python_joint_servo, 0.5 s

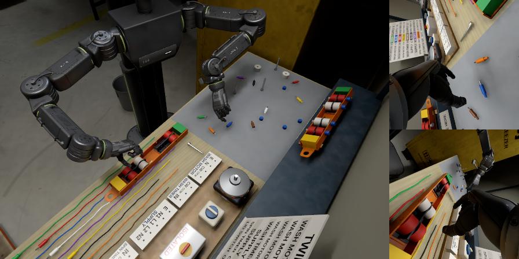R joints 81 73 -84 86 138 -69 -112, 513 -327 971, 41 25 -88, -27 95 15, 31, tips 13 10 105, 13 69 106, 5 37 62, -8 33 55, -18 32 50. L joints 100 35 -106 118 49 -70 32, 521 88 958, 34 45 -83, -65 74 14, 33, tips 13 -8 105, 13 -71 105, 5 -36 62, -9 -34 55, -18 -33 50. Torso joints 691. Base. Camera 1012 -421 1748, -50 35 -79, 57 82 1
right.servo_j([1.412, 1.276, -1.466, 1.502, 2.403, -1.200, -1.951])
right.gripper.move(0.031)
right.move_thumb(0.013, 0.010, 0.105)
right.move_index(0.013, 0.069, 0.106)
right.move_middle(0.005, 0.037, 0.062)
right.move_ring(-0.008, 0.033, 0.055)
right.move_little(-0.018, 0.032, 0.050)
left.servo_j([1.742, 0.619, -1.851, 2.067, 0.852, -1.220, 0.564])
left.gripper.move(0.033)
left.move_thumb(0.013, -0.008, 0.105)
left.move_index(0.013, -0.071, 0.105)
left.move_middle(0.005, -0.036, 0.062)
left.move_ring(-0.009, -0.034, 0.055)
left.move_little(-0.018, -0.033, 0.050)
torso.move(0.691)
base.move(0.000, 0.000, 0.000)

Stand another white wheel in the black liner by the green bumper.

right.servo_j([1.411, 1.276, -1.467, 1.501, 2.402, -1.198, -1.952])
right.move_thumb(0.013, 0.009, 0.105)
left.servo_j([1.778, 0.995, -1.928, 2.188, 0.731, -1.274, 0.568])
left.move_little(-0.018, -0.033, 0.049)
torso.move(0.692)
